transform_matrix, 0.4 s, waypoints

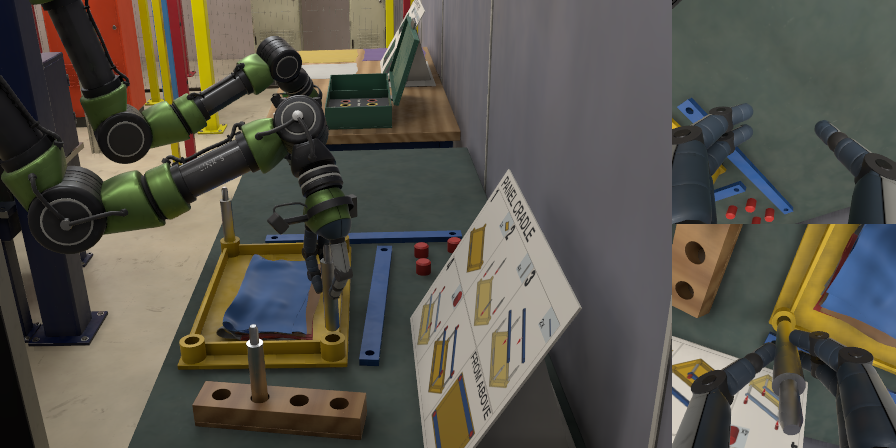R 581 -152 134, 0 0 -100, -50 86 0, 12, tips 0 -15 145, 12 14 147, -12 15 146. L 490 456 132, 0 0 -100, 56 83 -1, 60, tips 0 39 145, 12 -38 146, -12 -38 147. Base. Camera 671 -1145 668, -7 91 -40, 100 6 -4
right matrix: -0.864 -0.504 -0.004 0.581 -0.504 0.864 0.001 -0.152 0.003 0.003 -1.000 0.134; gripper: 0.012; thumb: 0.000 -0.015 0.145; index: 0.012 0.014 0.147; middle: -0.012 0.015 0.146
left matrix: -0.826 0.564 -0.003 0.490 0.564 0.826 -0.005 0.456 0.000 -0.006 -1.000 0.132; gripper: 0.060; thumb: 0.000 0.039 0.145; index: 0.012 -0.038 0.146; middle: -0.012 -0.038 0.147
base: 0.000 0.000 0.000

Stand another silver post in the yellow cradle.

right matrix: -0.864 -0.504 -0.019 0.581 -0.504 0.864 0.015 -0.155 0.009 0.022 -1.000 0.127; gripper: 0.000; thumb: 0.000 0.000 0.139; index: 0.012 0.001 0.142; middle: -0.012 0.003 0.141
left matrix: -0.826 0.564 -0.003 0.490 0.564 0.826 -0.004 0.456 0.000 -0.005 -1.000 0.132; gripper: 0.061; thumb: 0.000 0.040 0.146; index: 0.012 -0.039 0.146; middle: -0.012 -0.039 0.147
